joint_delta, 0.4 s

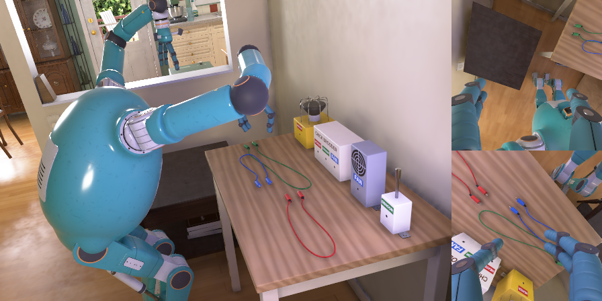R joints 128 85 -77 118 111 -94 -57, 442 -230 188, 0 0 -100, -48 87 0, 67, tips 0 -48 146, 12 37 147, -12 37 147. L joints 165 91 -89 113 -47 112 -27, 357 256 356, 0 0 -100, 0 -100 0, 126, tips 0 75 145, 12 -74 147, -12 -74 147. Torso joints 348. Base. Camera -169 -1236 665, 39 82 -42, 86 -49 -13

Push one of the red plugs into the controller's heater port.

R422581496505452534282472t500517500i500487500m500487500 B500500500
